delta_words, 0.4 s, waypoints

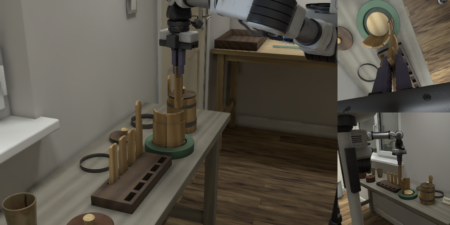R 30 320 1227, 0 100 1, 84 0 -55, 8. Base. Camera 613, 0 35 94, 100 0 0

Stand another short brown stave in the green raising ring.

R right 23 down 15 away 52 ccw 29 close 8 B500500500
